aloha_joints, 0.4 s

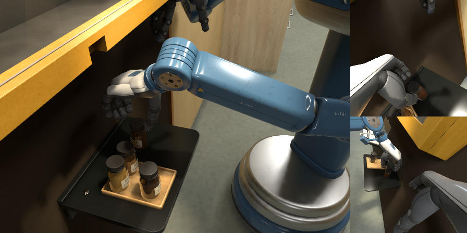R joints 37 34 -32 139 32 -116 52, 576 -176 263, 0 0 -100, 100 0 0, 136, tips 21 -15 175, 30 148 177, 6 149 178, -18 150 173, -40 147 146. L joints 43 15 -34 83 60 -71 -32, 813 -9 117, 7 -15 -99, -41 90 -16, 63, tips 21 -24 176, 30 -109 178, 5 -109 178, -18 -110 173, -39 -113 155. Torso joints 437. Camera 984 593 598, -34 -71 -62, -89 45 -2
[0.750, 0.266, -0.601, 1.454, 1.040, -1.246, -0.556, 0.46, 0.021, -0.024, 0.176, 0.030, -0.109, 0.178, 0.005, -0.109, 0.178, -0.018, -0.110, 0.173, -0.039, -0.113, 0.155, 0.643, 0.596, -0.553, 2.432, 0.553, -2.019, 0.904, 1.00, 0.021, -0.015, 0.175, 0.030, 0.148, 0.177, 0.006, 0.149, 0.178, -0.018, 0.150, 0.173, -0.040, 0.147, 0.146, 0.437]

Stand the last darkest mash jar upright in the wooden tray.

[0.739, 0.265, -0.603, 1.445, 1.038, -1.231, -0.570, 0.46, 0.021, -0.024, 0.176, 0.030, -0.109, 0.178, 0.005, -0.109, 0.178, -0.018, -0.110, 0.173, -0.039, -0.113, 0.155, 0.643, 0.596, -0.553, 2.432, 0.553, -2.019, 0.904, 1.00, 0.021, -0.015, 0.175, 0.030, 0.148, 0.177, 0.006, 0.149, 0.178, -0.018, 0.150, 0.173, -0.040, 0.147, 0.146, 0.437]
